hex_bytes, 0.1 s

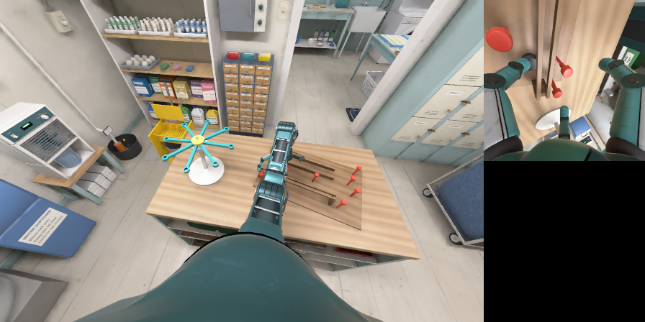R 150 650 433, -27 89 -36, -63 -45 -63, 120, tips 0 -68 152, 59 34 152, -59 34 152. Base. Head 3 52. Camera 1543, 0 79 62, 100 0 0

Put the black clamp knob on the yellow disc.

80280680E8008008002ED800800800800800800800800800800800800800800
